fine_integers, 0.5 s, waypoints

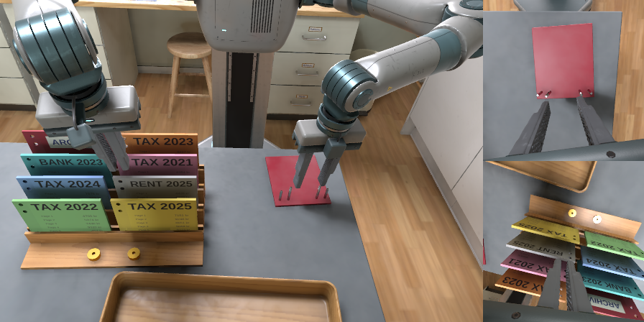R 714 -240 1023, -25 2 -97, 12 -99 -5, 10. L 624 139 888, -6 -6 -100, -18 98 -5, 48. Base. Camera 1159 -49 1479, -71 4 -71, 1 100 5
71399,-24029,102261,-30755,-1982,3810,1000,62366,13883,88760,2819,-30648,913,4844,0,0,0

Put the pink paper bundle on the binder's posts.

66639,-15165,101964,-28746,-16325,3111,2262,66817,13339,91433,12424,-25894,3541,0,4,7,4
